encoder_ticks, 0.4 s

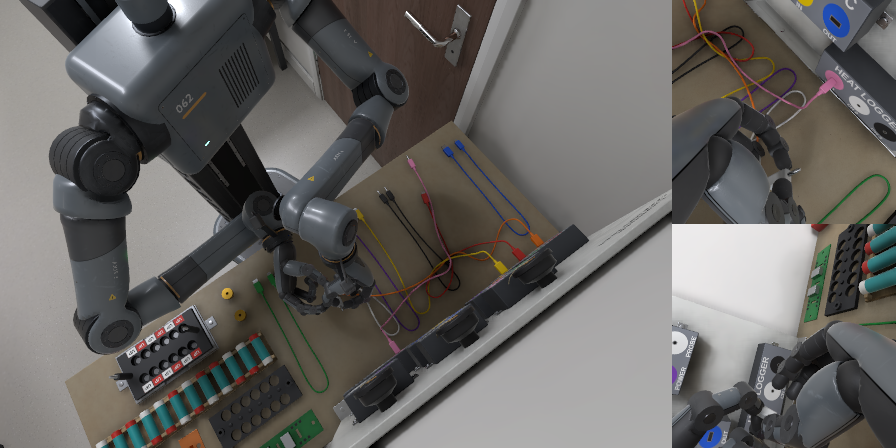R joints 19 54 -81 125 -47 -103 -139, 447 -178 129, 99 16 6, 17 -90 -40, 25, tips 17 26 124, 25 67 125, 6 67 124, -13 40 67. L joints 53 12 -59 104 42 -96 146, 483 -174 130, -8 -69 -72, -51 -59 62, 1, tips 16 -33 107, 25 -56 109, 6 -45 64, -14 -43 56. Torso joints 662. Base. Camera 587 -229 911, -25 23 -94, 82 56 -8
2269,2668,1126,3475,1515,874,467,25,17,26,124,25,67,125,6,67,124,-13,40,67,2646,2188,1382,3226,2521,952,3712,1,16,-33,107,25,-56,109,6,-45,64,-14,-43,56,662,0,0,2048

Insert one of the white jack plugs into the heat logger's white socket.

2288,2649,1142,3444,1541,891,461,25,17,26,124,25,68,125,6,67,124,-13,40,66,2646,2188,1382,3226,2521,952,3712,0,18,-42,103,24,-46,103,6,-45,64,-13,-43,56,662,0,0,2048
